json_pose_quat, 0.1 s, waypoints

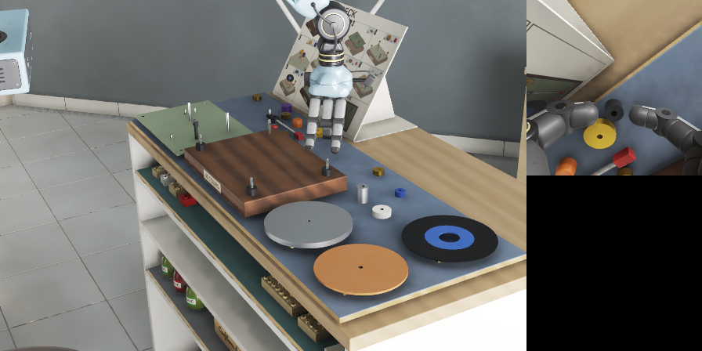R 843 133 22, -1 -4 -100, -46 -89 4, 32, tips 0 -29 158, 30 122 159, 0 26 160, -30 123 159. Base. Camera 290 -1661 795, 19 89 -42, 97 -22 -4
{"arm": {"position": [0.843, 0.133, 0.022], "rotation": [0.019, 0.972, -0.234, -0.001], "gripper": 0.032, "thumb": [0.000, -0.029, 0.158], "index": [0.030, 0.122, 0.159], "middle": [0.000, 0.026, 0.160], "ring": [-0.030, 0.123, 0.159]}, "base": [0.000, 0.000, 0.000]}

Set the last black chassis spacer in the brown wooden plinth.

{"arm": {"position": [0.843, 0.133, 0.017], "rotation": [0.018, 0.971, -0.237, -0.001], "gripper": 0.017, "thumb": [0.000, -0.023, 0.158], "index": [0.030, 0.125, 0.156], "middle": [0.000, 0.017, 0.160], "ring": [-0.030, 0.126, 0.156]}}
